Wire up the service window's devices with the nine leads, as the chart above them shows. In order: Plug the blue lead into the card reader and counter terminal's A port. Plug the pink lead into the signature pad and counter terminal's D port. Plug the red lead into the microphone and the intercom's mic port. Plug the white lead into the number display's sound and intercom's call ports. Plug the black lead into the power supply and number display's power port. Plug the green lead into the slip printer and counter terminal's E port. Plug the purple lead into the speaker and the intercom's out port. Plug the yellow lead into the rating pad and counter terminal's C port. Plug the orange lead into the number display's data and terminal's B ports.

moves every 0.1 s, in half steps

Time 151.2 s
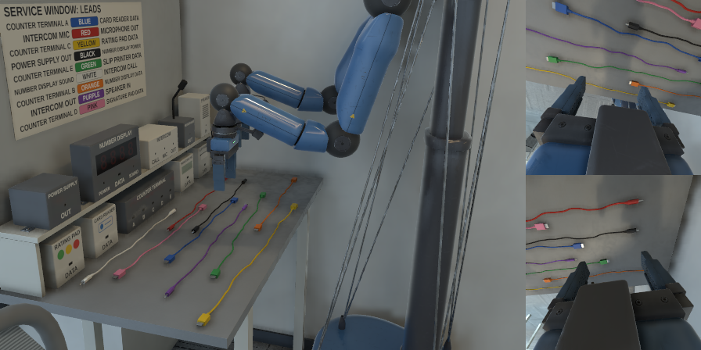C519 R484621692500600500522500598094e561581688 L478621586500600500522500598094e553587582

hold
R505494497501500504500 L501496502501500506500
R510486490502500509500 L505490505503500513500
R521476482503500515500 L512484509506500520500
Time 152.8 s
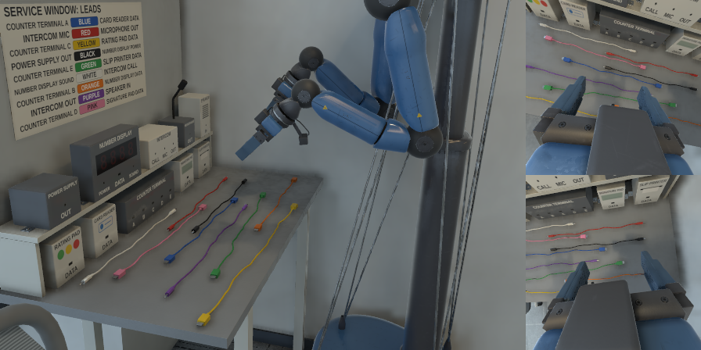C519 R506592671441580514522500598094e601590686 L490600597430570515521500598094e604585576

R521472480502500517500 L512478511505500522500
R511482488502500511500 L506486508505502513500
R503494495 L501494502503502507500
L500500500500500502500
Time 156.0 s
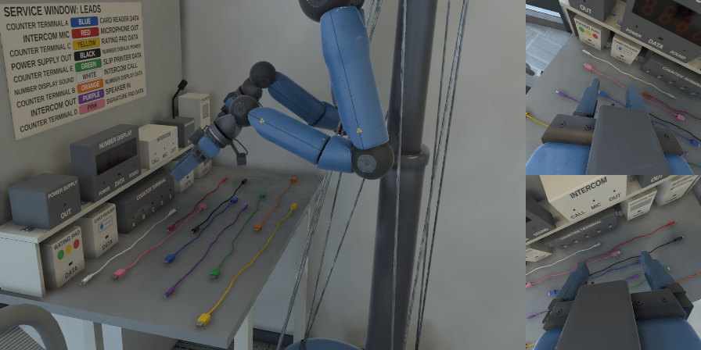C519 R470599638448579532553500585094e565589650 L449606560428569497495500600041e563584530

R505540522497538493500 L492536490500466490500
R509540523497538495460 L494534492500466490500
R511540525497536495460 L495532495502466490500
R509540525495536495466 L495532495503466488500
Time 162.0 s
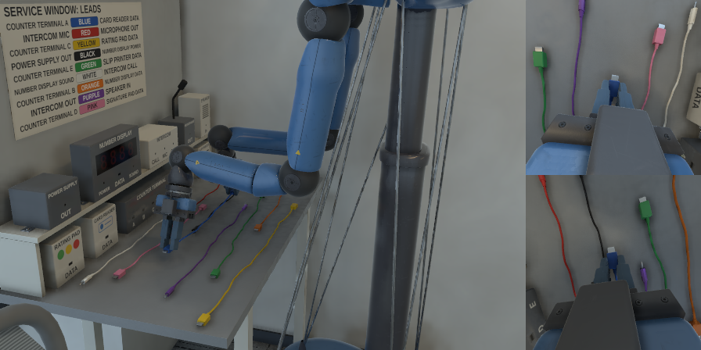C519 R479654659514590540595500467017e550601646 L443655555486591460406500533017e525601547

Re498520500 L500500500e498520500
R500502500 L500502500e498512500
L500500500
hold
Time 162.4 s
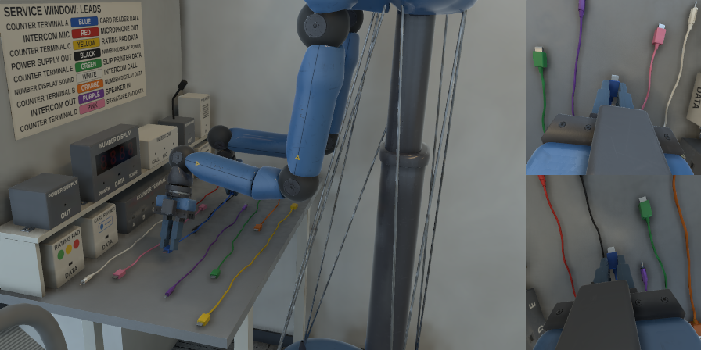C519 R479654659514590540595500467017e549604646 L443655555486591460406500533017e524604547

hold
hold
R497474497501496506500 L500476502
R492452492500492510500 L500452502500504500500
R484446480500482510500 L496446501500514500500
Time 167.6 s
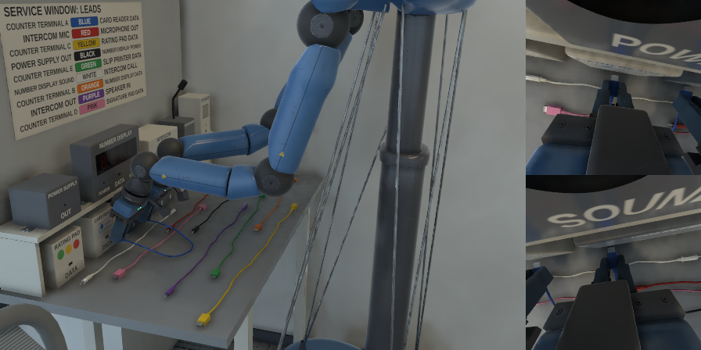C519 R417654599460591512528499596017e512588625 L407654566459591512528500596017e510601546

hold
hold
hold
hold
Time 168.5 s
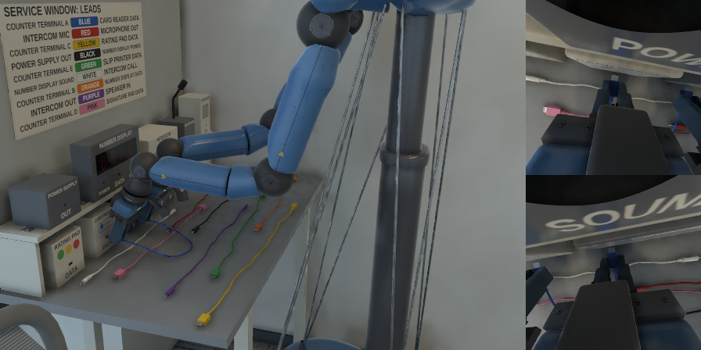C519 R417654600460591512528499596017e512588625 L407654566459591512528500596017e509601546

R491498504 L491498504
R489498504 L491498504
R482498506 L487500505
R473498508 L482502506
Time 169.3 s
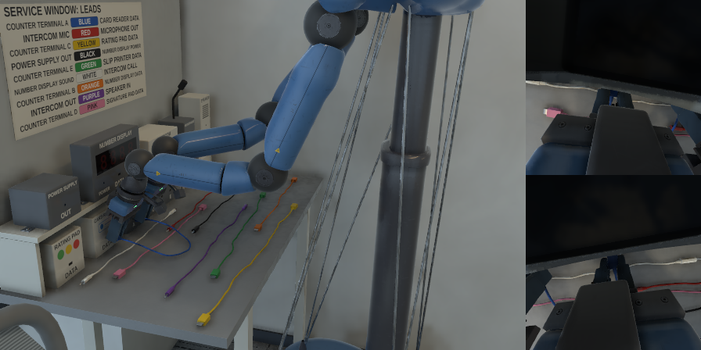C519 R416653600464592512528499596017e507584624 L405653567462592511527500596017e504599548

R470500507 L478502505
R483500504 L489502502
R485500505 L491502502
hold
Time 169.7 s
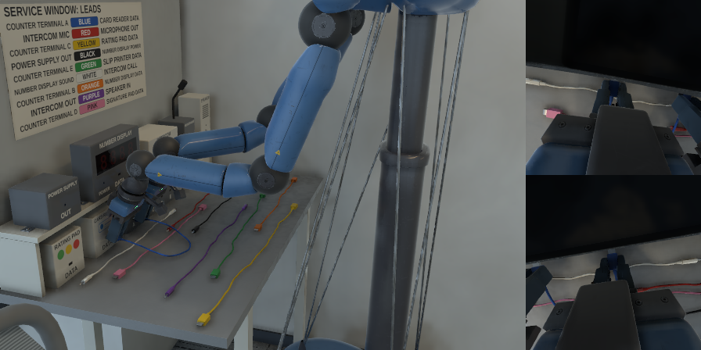C519 R416653600462592512528499596017e509586625 L405653567460591512527500596017e506600547

hold
R480500506
R482500506 L485500505
R491500502 L478500507
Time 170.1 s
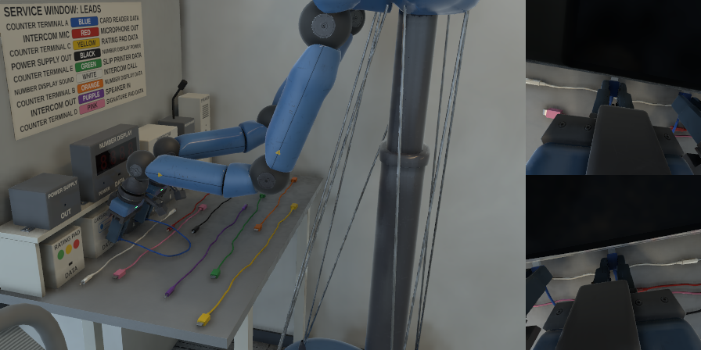C519 R416653600462592512528499596017e509586625 L405653567460591512527500596017e506600547

R500498500 L469500509
R502498499 L462500512
R498504500 L456500512
R487504501
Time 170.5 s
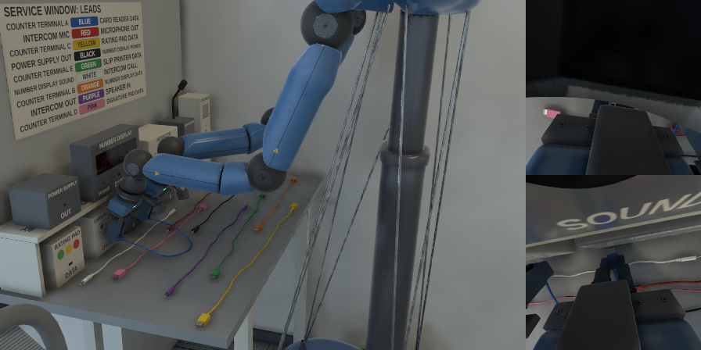C519 R417652599459591512528499596017e512588625 L404654567463592510527500596018e503599548

R481506504 L465498510
R480504506 L489498502
R480500506 L502498499
L505496497
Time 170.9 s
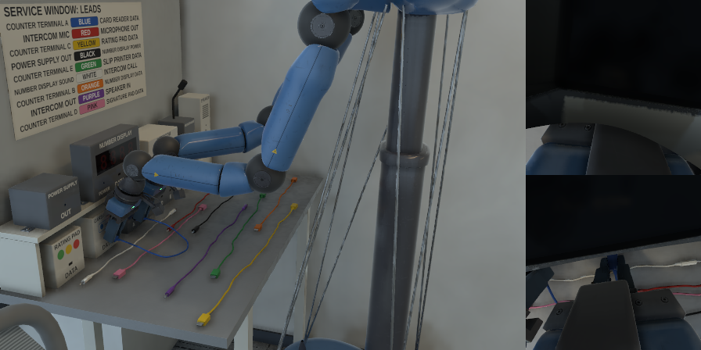C519 R414653600461591512528499596017e509586625 L403654568460591512528500596017e505600547

R487502505
L504496499
hold
hold
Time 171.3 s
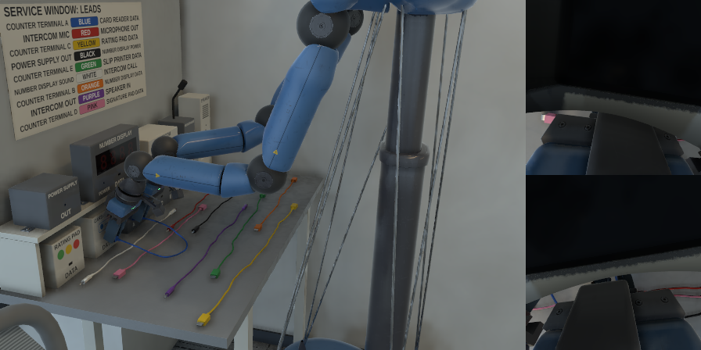C519 R414653601461591512528499596017e509586625 L403654568459590512528500596017e505600547

R487502503
R480502506
R476502507
R469502509
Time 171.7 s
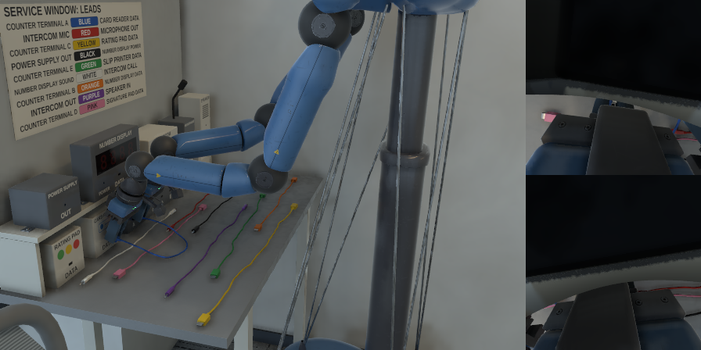C519 R414653601462592512528499596017e507585625 L404654567460591512528500596017e506600547

hold
R472500506
R485500503
R496500499
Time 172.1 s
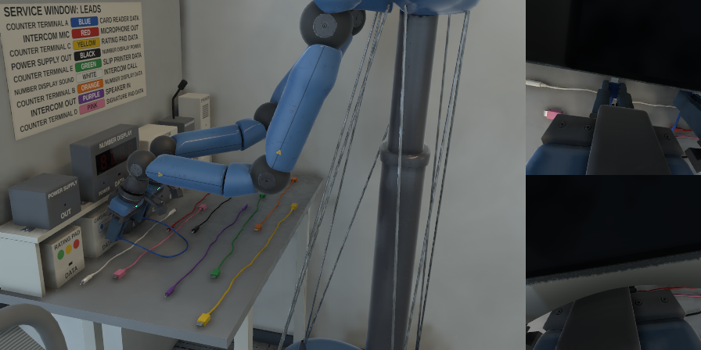C519 R413653601462592512528499596017e507585625 L404653567459591512528500596017e506600547

R499500498
R498500500
hold
hold
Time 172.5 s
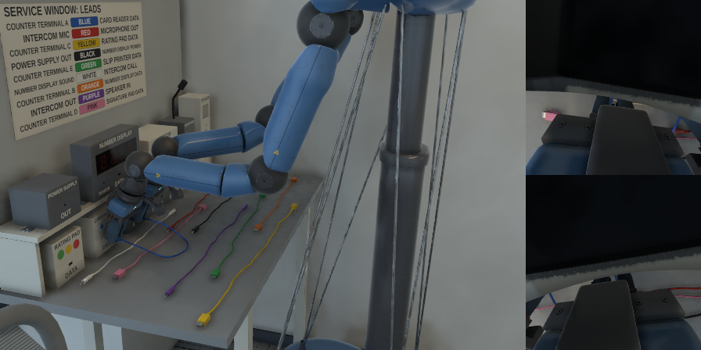C519 R413653601460591512528499596017e509586625 L404654567460591512528500596017e506600547

R498500500500500502512 L496496501500500502512
hold
R498500500
hold
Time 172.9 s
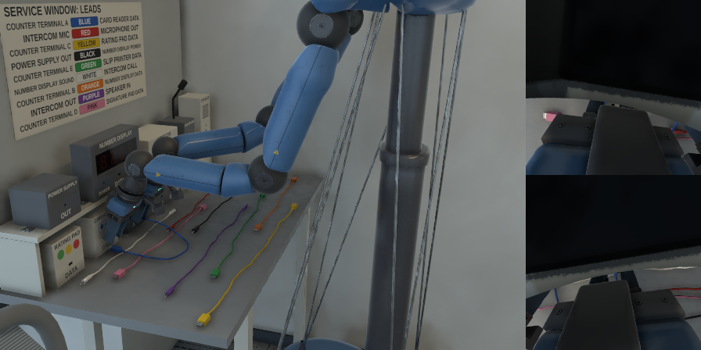C519 R413653601460591512528500596029e509586625 L403653567460591512528500596029e506600547

hold
hold
hold
hold
L507508497500508500500
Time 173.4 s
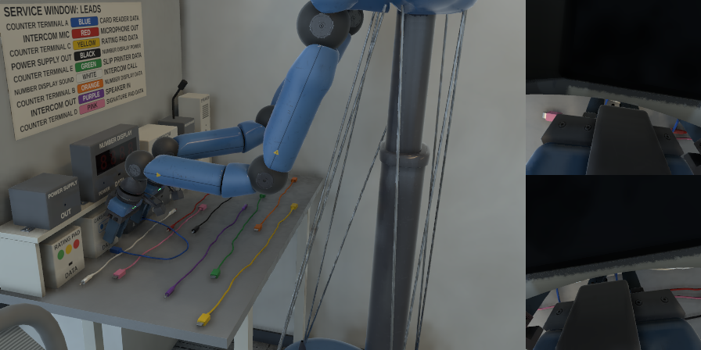C519 R413653600460591512528500596029e509586625 L403653567459591512528500596029e506600547

L512518493500516500500
L510524492500516500500
L505524495500512500500
L504522499
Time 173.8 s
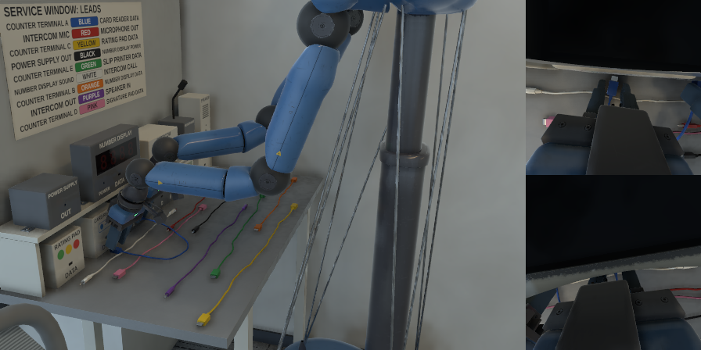C519 R413653600460591512528500596029e509586625 L405658566461591516538500593029e507601546

L504520499500502500500
L504516499
L502512499
L502508500
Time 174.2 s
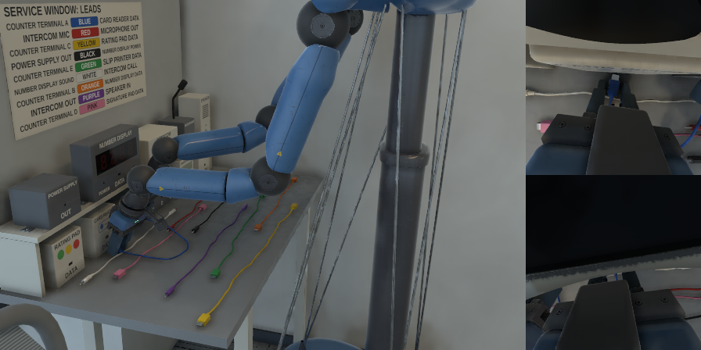C519 R413653600460591512528500596029e509586625 L406662566461591516539500592029e508601546

hold
hold
L500504500500500498471
hold
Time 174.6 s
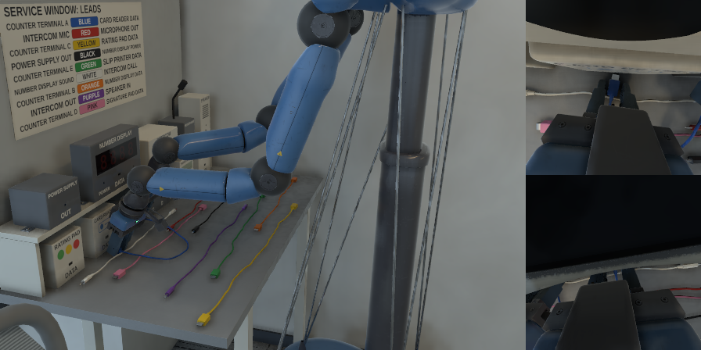C519 R413653600460591512528500596029e509586625 L406662566461591517539500592029e508601546

hold
hold
hold
hold
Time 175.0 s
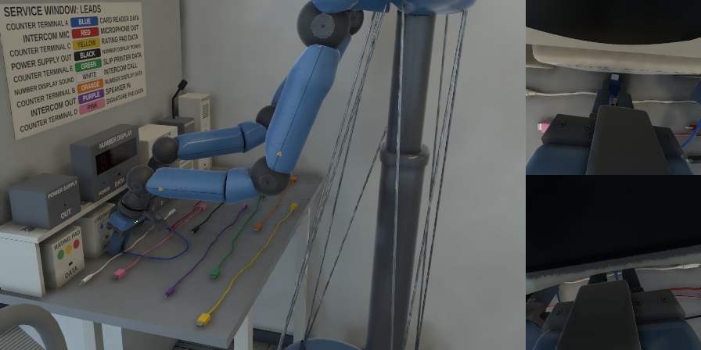C519 R413653600460591512528500596029e509586625 L406662565461591516539500592017e507601546

L503502503
L506494501
L506484501500496500500
L506472501501486504500
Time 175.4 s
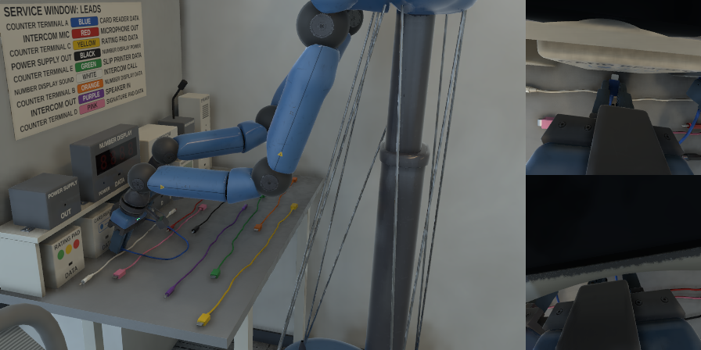C519 R413653601460591512528500596029e509586625 L407659566460591516536500593017e509601546

L507466504503478507500
L505470505503484507500
L500478502
L498486501
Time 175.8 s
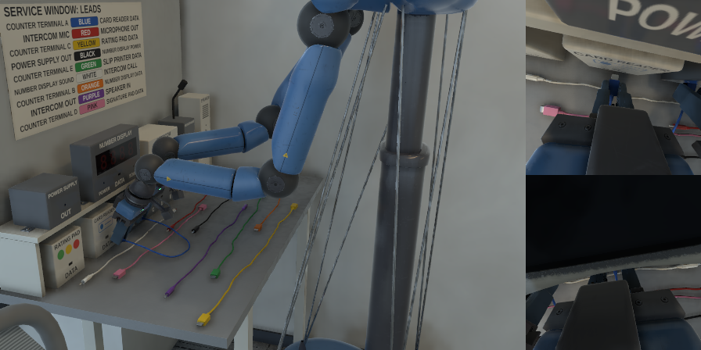C519 R413653600460591512528500596029e509586625 L407654566456589513528500596017e512602546

hold
L498498500
hold
hold
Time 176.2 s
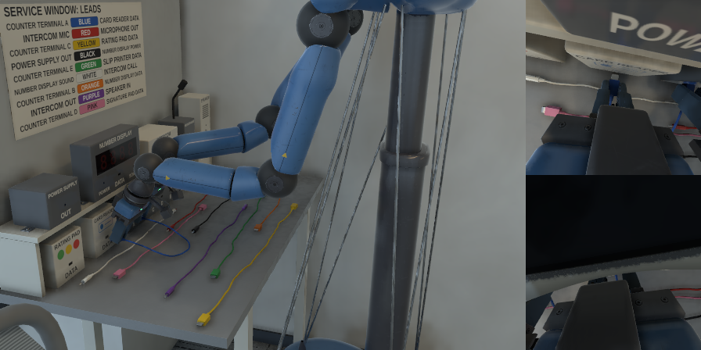C519 R413653600460591512528500596029e509586625 L407653566456589513528500596017e512602546

hold
L498498501
L493498503
L491498504
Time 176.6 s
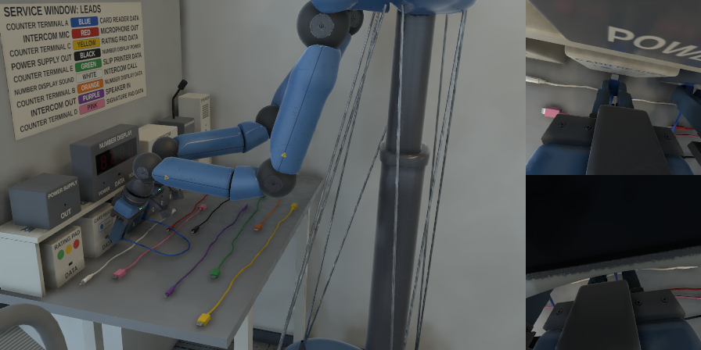C519 R413653600460591512528500596029e509586625 L406653567456589513528500596017e511602546

L491500504
L487500503
L485498505
L487498503
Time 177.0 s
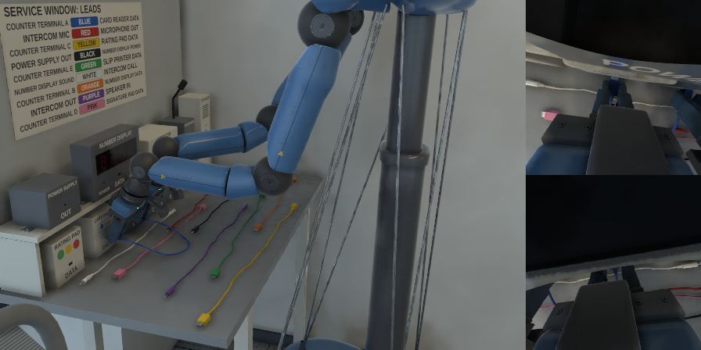C519 R414653600459591512528500596029e509586625 L405653567457589513528500596017e509601547

hold
hold
L485498505
L478498507
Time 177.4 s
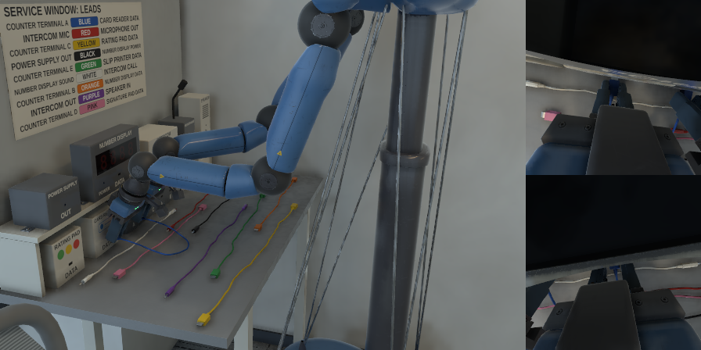C519 R414653600459591512528500596029e509586625 L404653567457590513528500596017e508601547

L473498508
L474498506
L476498507
L478498505
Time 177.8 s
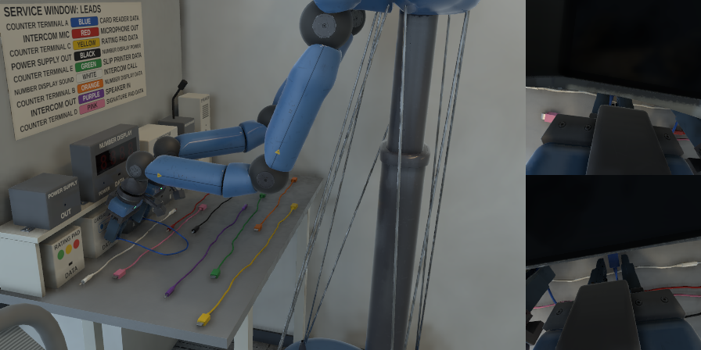C519 R414652600459590512528500596029e509586625 L403653568458590512528500596017e506600547

L489498502
L502498499
L504498499
hold
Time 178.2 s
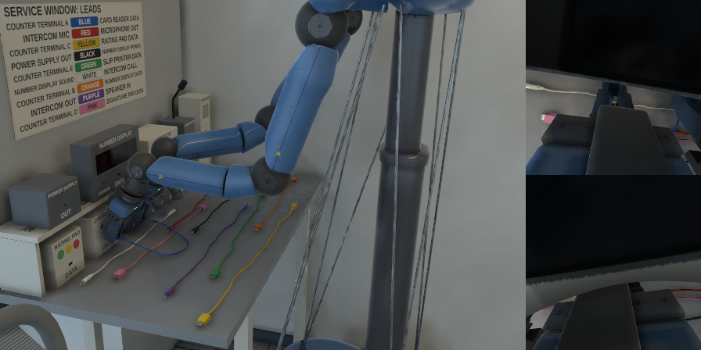C519 R413653601460591512528500596029e509586625 L403653568456589513528500596017e508601547

hold
L502498500500500500512
hold
hold
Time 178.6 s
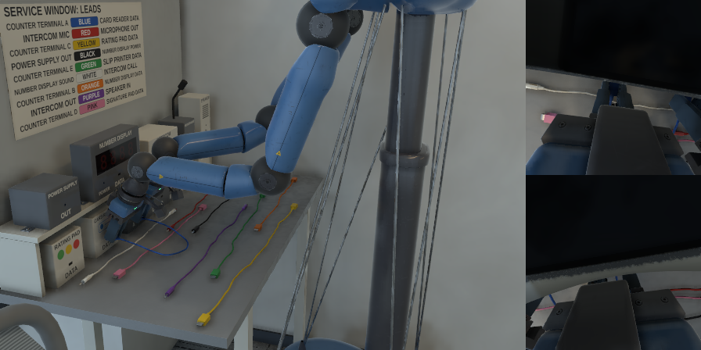C519 R413653601460591512528500596029e509586625 L403653568456589513528500596017e508601547

hold
hold
hold
hold
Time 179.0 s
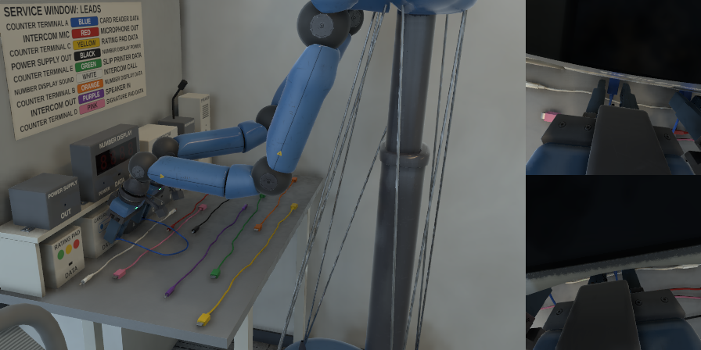C519 R413653600460591512528500596029e509586625 L404653567456589513528500596029e508601547

hold
hold
hold
R519476496 L517480496
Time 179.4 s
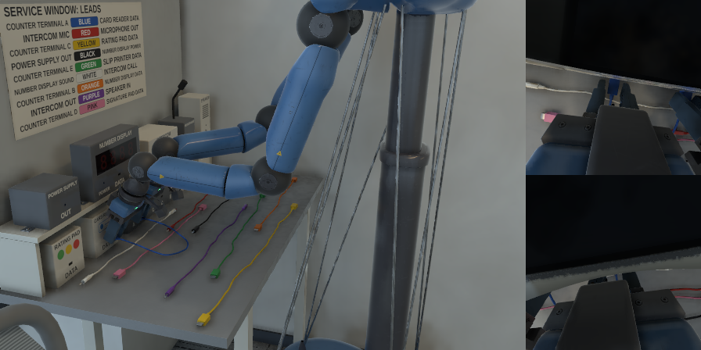C519 R414653600460591512528500596029e509586625 L404653567456589513528500596029e508601547

R541454491 L537458490
R567450485500502500500 L564450480
R584456484500506500500 L578454473500494500500
R574470501502518499500 L560468471500482500500
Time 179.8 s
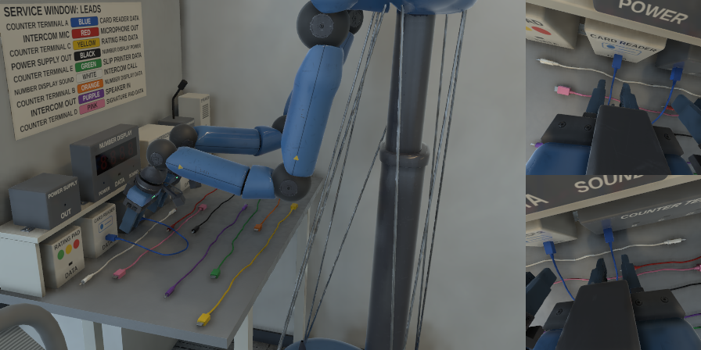C519 R428642598460591513531500595029e521594627 L418643563456589511524500597029e520604545

R552488522502532499500 L531484470500472500500
R531502536500538500500 L508498473500466498500
R520508539500538500500 L496504474500464498500
R517508541500538498500 L493504478499466498500
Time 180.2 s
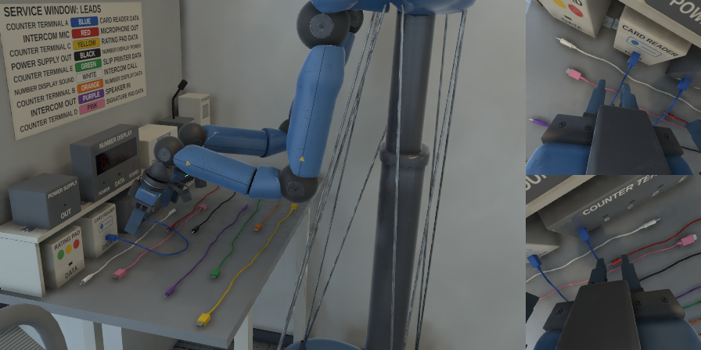C519 R435642605465591524556500583029e526596629 L419642557455589500499499600029e524604544

R518506539500538498500 L495502478499466498500
R520506539500536500500 L497502477500464500500
R520506539500536500500 L497502477500464500500
R520506539500538500500 L495502476500466498500
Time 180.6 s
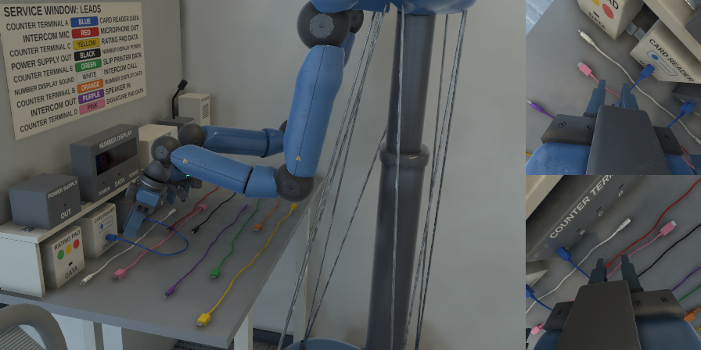C519 R439644614473591533577500564029e526597630 L418643552457590488473500596029e521604545

R518506537502538500500 L495502478500466498500
R518508537502536500500 L495502478500466500500
R518506537500536500500 L497504479500466500500
R520506537500538500500 L497504477500466498500
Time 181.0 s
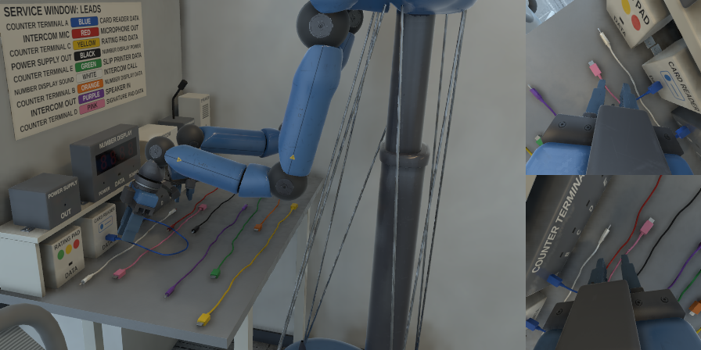C519 R443645622483591539592500539029e526597632 L417644547462590478449499586029e518603545

R520506537500538500500 L497500479500466498500
R520506537500536500500 L497502479498466500500
R518506537500536500500 L497502479500466500500
R519506535500538498500 L497502479500466498500
